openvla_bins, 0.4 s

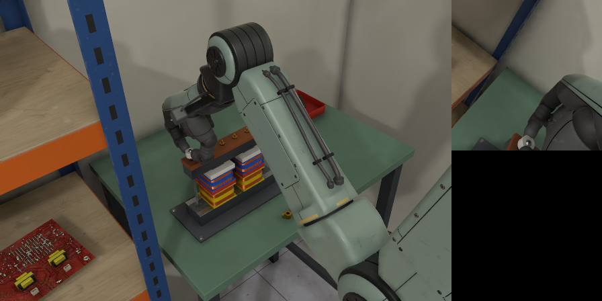R -59 8 785, 6 79 61, -62 -45 64, 4, tips 22 39 128, 24 70 131, 8 54 76, -13 52 68. Base. Camera 1440, -6 -79 -61

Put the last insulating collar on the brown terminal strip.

128 132 131 128 128 128 10 128 123 129 127 133 130 128 128 128 128 128 128 128 128 128
